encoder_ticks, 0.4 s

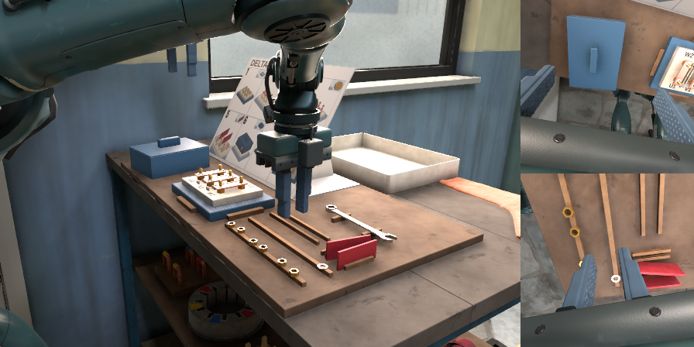R joints 110 42 -120 103 -78 71 -40, 460 -199 95, 0 0 -100, 100 8 0, 26. L joints 107 52 -88 84 -81 106 -147, 498 321 265, 0 0 -100, 0 -100 0, 110. Torso joints 388. Base. Camera 79 -711 355, 50 81 -31, 85 -53 0
3297,2523,683,3217,1156,2856,1597,26,3270,2639,1042,2998,1129,3258,377,110,388,0,0,2048

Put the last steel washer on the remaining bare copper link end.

3284,2618,665,3199,1126,2862,1480,26,3271,2639,1042,2997,1129,3259,376,110,388,0,0,2048
